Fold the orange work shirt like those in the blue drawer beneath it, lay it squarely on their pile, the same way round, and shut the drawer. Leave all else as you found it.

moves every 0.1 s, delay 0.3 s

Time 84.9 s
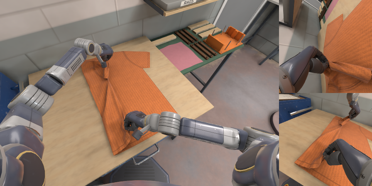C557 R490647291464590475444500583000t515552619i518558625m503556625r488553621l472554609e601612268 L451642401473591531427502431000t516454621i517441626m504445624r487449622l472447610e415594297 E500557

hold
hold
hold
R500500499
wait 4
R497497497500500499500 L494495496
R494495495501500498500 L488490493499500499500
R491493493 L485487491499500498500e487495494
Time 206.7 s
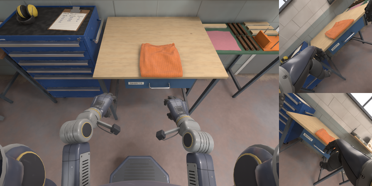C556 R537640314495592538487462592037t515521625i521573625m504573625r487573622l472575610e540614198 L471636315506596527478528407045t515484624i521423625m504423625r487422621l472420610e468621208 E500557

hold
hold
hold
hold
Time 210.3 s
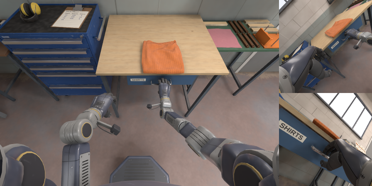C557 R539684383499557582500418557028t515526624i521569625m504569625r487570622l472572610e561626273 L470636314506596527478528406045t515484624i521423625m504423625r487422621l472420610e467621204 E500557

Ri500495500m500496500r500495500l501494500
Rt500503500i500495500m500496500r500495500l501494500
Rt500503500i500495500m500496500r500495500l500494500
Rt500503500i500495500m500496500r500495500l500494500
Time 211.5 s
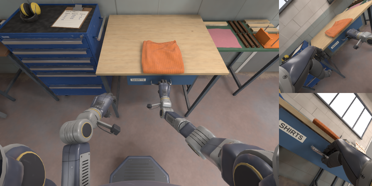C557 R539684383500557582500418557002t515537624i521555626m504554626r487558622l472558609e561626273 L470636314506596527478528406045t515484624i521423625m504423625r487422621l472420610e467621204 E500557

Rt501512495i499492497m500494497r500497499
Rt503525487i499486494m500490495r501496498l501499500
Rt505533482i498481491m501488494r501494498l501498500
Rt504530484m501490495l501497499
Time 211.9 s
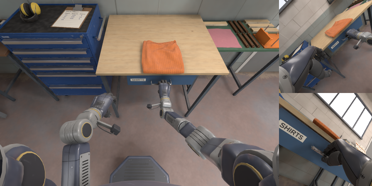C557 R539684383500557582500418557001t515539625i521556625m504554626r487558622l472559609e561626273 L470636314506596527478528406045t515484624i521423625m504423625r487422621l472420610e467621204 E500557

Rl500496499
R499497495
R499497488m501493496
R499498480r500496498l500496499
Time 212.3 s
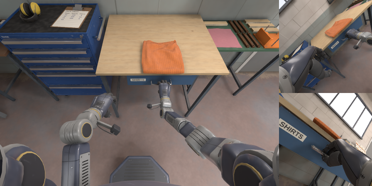C557 R540685383500558582500418558000t516543623i526552624m504550624r488556621l473559609e561626273 L470636314506596527478528406045t515484624i521423625m504423625r487422621l472420610e467621203 E500557

R498498472t503529484i494485493l500497500
R498498466
R498498464501500500500
R498498465
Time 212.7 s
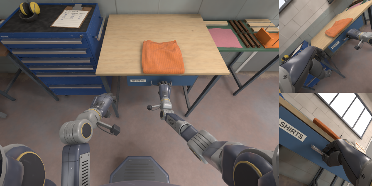C557 R540685379500558582500418558000t517543623i526553625m505550625r488556621l473560609e563627268 L470636313506596527478527406045t515484624i521423625m504423625r487422621l472420610e467620202 E500557

R498498464
R498497463
R498497461
R498497460
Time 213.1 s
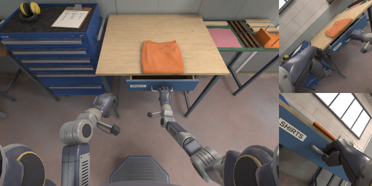C557 R540685368501557582499418557000t517544622i526554625m505550625r487556622l473560610e564631255 L470636313506596527478528406045t515484624i521423625m504423625r487422621l472420610e467620203 E500557

R498497460
R498497460
R498497459
R498497458
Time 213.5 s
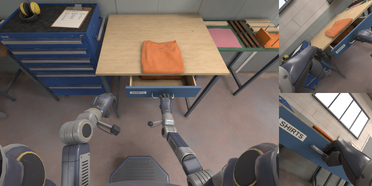C557 R540685354500558582499418558000t517544622i526554625m505550625r487556622l473560610e557633237 L470636313506596527478528406045t515484624i521423625m504423625r487422621l472420610e467620203 E500557

R498498457
R498498457
R498497458
R498498458
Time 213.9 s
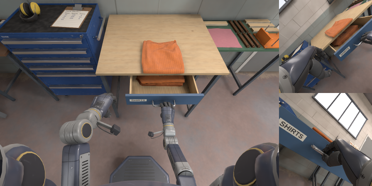C557 R540685339501558582499418558000t517544622i526554625m505550625r487556622l473560610e546630223 L470636313506596527478528406045t515484624i521423625m504423625r487422621l472420610e467620203 E500557

R498498459
R498498459
R498498460
R498498461
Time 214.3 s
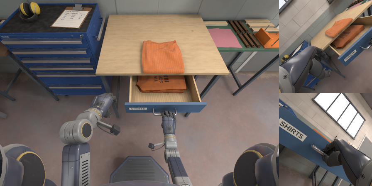C557 R540685324501557582499418557000t517544622i526554625m505550625r487556622l473560610e541626213 L470636314506596527478528406045t515484624i521423625m504423625r487422621l472420610e467620203 E500557

R498498463
R497498464
R497498465
R498498467
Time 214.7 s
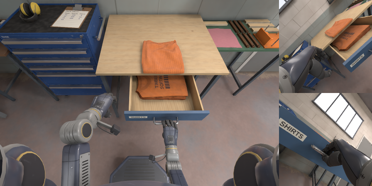C557 R540685310501557582499418557000t517544622i526554625m505550625r487556622l473560610e539621204 L470636314506596527478528406045t515484624i521423625m504423625r487422621l472420610e467621203 E500557

R497498469
R497498472
R497498480
hold
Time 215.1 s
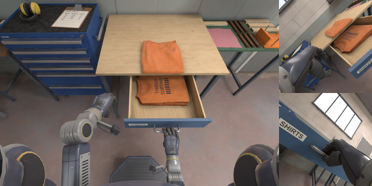C557 R540685299501557582499418557000t517544622i526554625m505550625r487556622l473560610e538617198 L470636314506596527478528406045t515484624i521423625m504423625r487422621l472420610e467621204 E500557

hold
hold
R497498486
R497498480
R497498482
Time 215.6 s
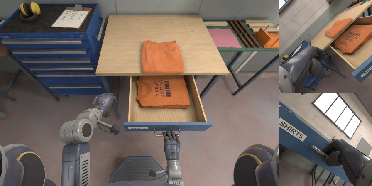C557 R540685295501557582499418557000t517544622i526553625m505550625r487556622l473560610e538615196 L470636314506596527478528406045t515484624i521423625m504423625r487422621l472420610e467621204 E500557

hold
hold
hold
R497498485
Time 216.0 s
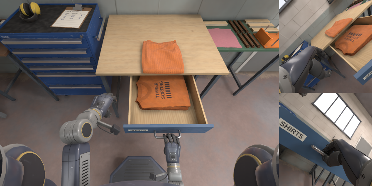C557 R540685292501557582499418557000t516544622i526553625m505550625r487556622l473560610e538614195 L470636314506596527478528406045t515484624i521423625m504423625r487422621l472420610e467621204 E500557

R497498480
R497498482
hold
hold
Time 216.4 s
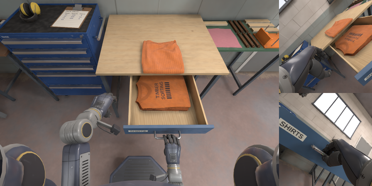C557 R540685290501557582499418557000t516544622i526554625m505550625r487556622l473560610e538614194 L470636314506596527478528406045t515484624i521423625m504423625r487422621l472420610e467621203 E500557

hold
R497498486
R497498480
R497498482
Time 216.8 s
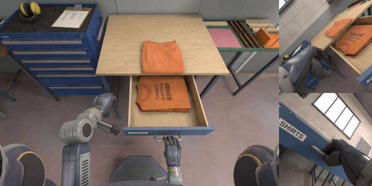C557 R540685289501557582499418557000t516544622i526553625m505550625r487556622l473560610e538613193 L470636314506596527478528406045t515484624i521423625m504423625r487422621l472420610e467621204 E500557

R497498487e496495496
hold
R497498492
R497498491
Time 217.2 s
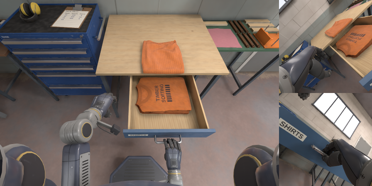C557 R540685285501557582499418557000t516544622i526553625m505550625r487556622l473560610e538612192 L470636314506596527478528406045t515484624i521423625m504423625r487422621l472420610e467621204 E500557

R497498486
R497498481
R497498482
hold
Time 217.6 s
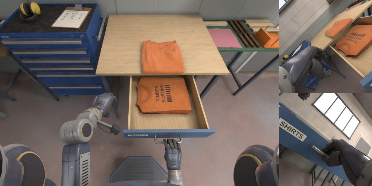C557 R540685285501557582499418557000t516544622i526554625m505550625r487556622l473560610e537612192 L470636314506596527478528406045t515484624i521423625m504423625r487422621l472420610e467621204 E500557

hold
hold
R497498486
R497498480
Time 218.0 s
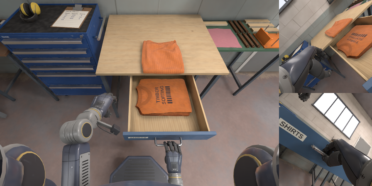C557 R540685282501557582499418557000t516544622i526553625m505550625r487556622l473560610e538611191 L470636314506596527478528406045t515484624i521423625m504423625r487422621l472420610e467621204 E500557

R497498482
hold
R497498491
hold
R497498491
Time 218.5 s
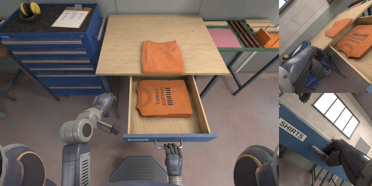C557 R540685279501557582499418557000t516544622i526553625m505550625r487556622l473560610e538610190 L470636314506596527478528406045t515484624i521423625m504423625r487422621l472420610e467621204 E500557

R497498485
R497498480
R497498482
hold
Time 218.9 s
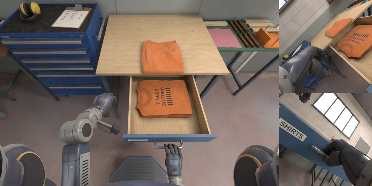C557 R540685279501557582499418557000t516544622i526554625m505550625r487556622l473560610e538610190 L470636314506596527478528406045t515484624i521423625m504423625r487422621l472420610e467621204 E500557

R497498491
hold
R497498490
R497498485
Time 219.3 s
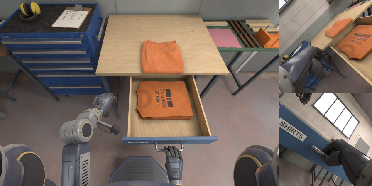C557 R540685276501557582499418557000t516544622i526553625m505550625r487556622l473560610e538609189 L470636314506596527478528406045t515484624i521423625m504423625r487422621l472420610e467621204 E500557

R497498480
R497498482
hold
hold
hold
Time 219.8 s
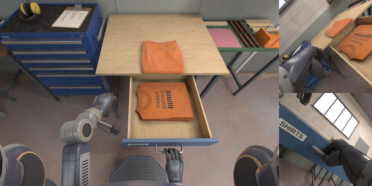C557 R540685273501557582499418557000t516544622i526553625m505550625r487556622l473560610e538608188 L470636314506596527478528406045t515484624i521423625m504423625r487422621l472420610e467621204 E500557

R497498485
R497498480
R497498482
hold
hold
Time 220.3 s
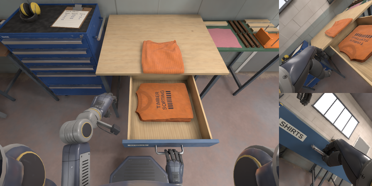C557 R540685271501557582499418557000t516544622i526554625m505550625r487556622l473560610e538608188 L470636314506596527478528406045t515484624i521423625m504423625r487422621l472420610e467621204 E500557

R497498492
R497498498t502522489i494486494m499493496r501496499
R497497498t501508497i498496499m500498499r500499500l500499500
R497496496t500499500i501501500m500501500r500501500l500501500
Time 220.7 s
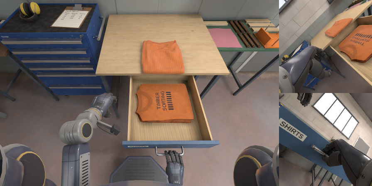C557 R540685270501557582499418557000t517544622i526554625m506551625r487557622l473560610e538608187 L470636313506596527478528406045t515484624i521423625m504423625r487422621l472420610e467621203 E500557

R498495493t501498500i503502500m501503500r500503500l501503500
R498492490t501498500i502503500m501503500r500504500
R499486487t501498499i501503499m501503499r500504499l500505500
R499479485499500500500t500489500i499511499m500511498r500512500l500510499
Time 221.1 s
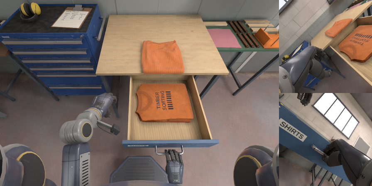C557 R540685272501557582499418557000t516542623i524555626m505552625r487557622l473561610e538608189 L470636314506596527478528406045t515484624i521423625m504423625r487422621l472420610e467621205 E500557

R500470490498500500500t499486499i497514499m499512498r500510499l499509499
R500465499497500500500t499493501i496503501m498506500r500500499l499500499e492468481
R500463504496500500500t499494501i497503501m498505500r500501500l499502500
R500464506495500500500t500496501i498502500m499504500r500503500l500504500
